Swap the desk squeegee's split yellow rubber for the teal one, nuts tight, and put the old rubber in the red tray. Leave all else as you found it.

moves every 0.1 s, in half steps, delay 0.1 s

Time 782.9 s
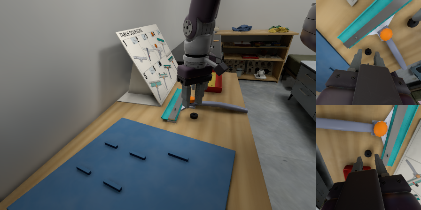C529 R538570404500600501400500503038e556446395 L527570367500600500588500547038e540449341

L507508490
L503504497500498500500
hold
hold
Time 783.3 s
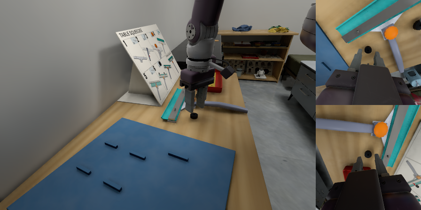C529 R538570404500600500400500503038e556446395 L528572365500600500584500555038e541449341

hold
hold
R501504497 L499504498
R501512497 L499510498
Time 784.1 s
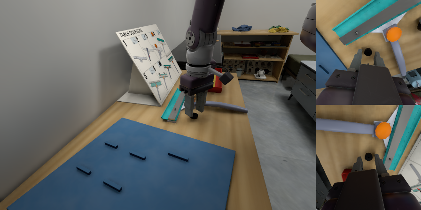C529 R539575404500600500400500503038e554450396 L528577365500600500584500555038e540453342

R501518497 L502516499
R499510498 L500510500
L501504497
hold
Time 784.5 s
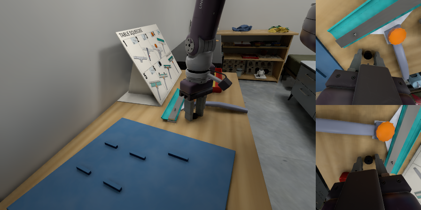C529 R538579404500600500400500504038e553454396 L528580365500600500584500555038e540457343

R502498499
R502498499500500500482 L501498497500500500482
hold
hold
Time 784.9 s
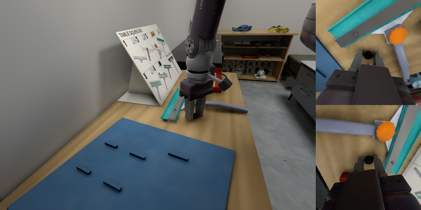C529 R539579404500600500400500504033e553454396 L528580365500600500584500555036e540457343

hold
hold
R501498497500500500494 L502498499500500500494
hold
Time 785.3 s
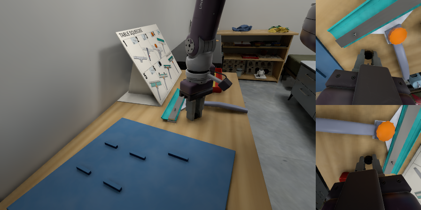C529 R539579404500600500400500504024e553454396 L528580365500600500584500555024e540457343

hold
L499500498
L499498498
R501490497 L501490497
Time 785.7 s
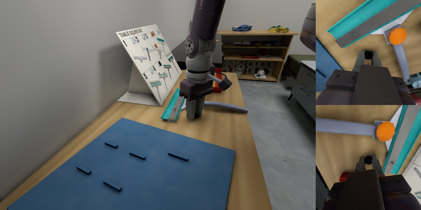C529 R539579404500600500400500504024e553454396 L528580365500600500584500555024e540457343

R499480498 L501480497500498500500
R497466499500492500500 L497466499500492500500
R492456501500482500500 L490456502500482500500
R477456503500460500500 L476456506500460500500
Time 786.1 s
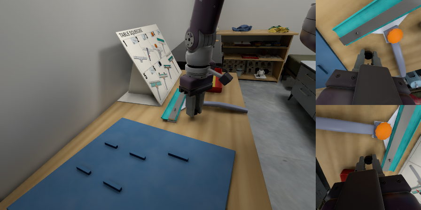C529 R538574404500600500400500500024e554451396 L527575365500600500581500558024e540454342

R462464508500434500500 L464462512500436500500
R448474512500412500500 L451472517500414500500
R445482514500404500500 L445482518499404498500
R452490510498416501500 L451490517500414500500
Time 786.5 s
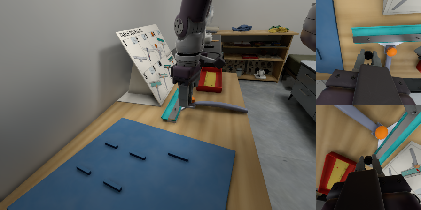C529 R529567406500600500413500451024e554446394 L519569368500600500543500590024e537449340

R464494507499436503500 L465496511501436502500
R481500502501462502500 L483498505501464502500
R495502498500484500500 L494500501502484499500
R499500498
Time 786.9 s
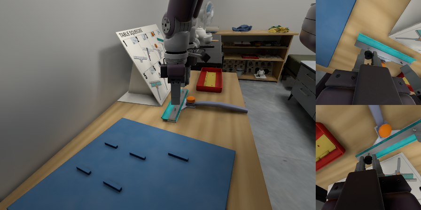C529 R523567408500600500439500420024e552447394 L512568371500600499504501600024e533451340

hold
hold
hold
hold
